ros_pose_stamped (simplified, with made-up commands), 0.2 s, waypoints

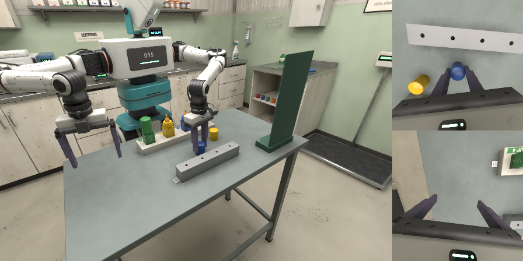R 401 -375 109, 0 0 -100, 33 95 0, 128. L 507 -4 35, 0 0 -100, 10 -100 0, 45. Base. Camera 1004 -437 485, -67 56 -49, 65 76 -3
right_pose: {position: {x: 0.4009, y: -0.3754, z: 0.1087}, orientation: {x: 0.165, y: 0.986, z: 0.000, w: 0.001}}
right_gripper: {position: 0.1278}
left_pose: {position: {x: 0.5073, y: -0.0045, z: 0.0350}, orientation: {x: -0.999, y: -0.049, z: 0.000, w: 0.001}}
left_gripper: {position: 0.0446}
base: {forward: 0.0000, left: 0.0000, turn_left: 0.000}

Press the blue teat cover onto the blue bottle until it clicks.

right_pose: {position: {x: 0.4007, y: -0.3751, z: 0.1092}, orientation: {x: 0.165, y: 0.986, z: 0.000, w: 0.001}}
left_pose: {position: {x: 0.4953, y: -0.0004, z: 0.0726}, orientation: {x: -0.999, y: -0.050, z: 0.001, w: 0.001}}
left_gripper: {position: 0.0316}
base: {forward: -0.0007, left: 0.0000, turn_left: 0.000}
